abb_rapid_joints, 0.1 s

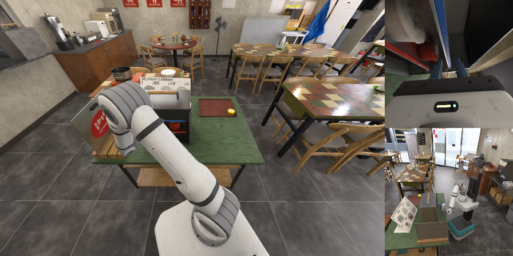R joints -31 41 114 -82 95 65, 558 42 212, 37 -93 1, -1 1 100, 31. Torso joints 479. Base. Head -25 45. Camera -3 116 713, 64 -30 -71, -42 -91 0
MoveAbsJ [-30.9,40.9,113.6,-82.1,94.6,65.2], vmax, fine, tool0;
g_MoveTo 30.8;
Set_torso [479.3];
Set_base [0.0,0.0,0.0];
Set_head [-25.1,44.9];

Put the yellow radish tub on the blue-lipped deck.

MoveAbsJ [-35.1,36.1,119.8,-77.8,95.3,66.0], vmax, fine, tool0;
g_MoveTo 70.8;
Set_base [0.1,0.0,0.0];
Set_head [-24.9,45.0];
